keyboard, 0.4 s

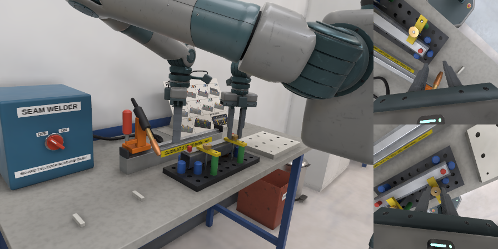R 206 323 986, 0 100 0, 99 0 17, 29. L -15 287 822, 0 100 0, -1 0 -100, 44. Base. Camera 444, 2 28 96, 100 -6 0

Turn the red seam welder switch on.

R> e47 x29
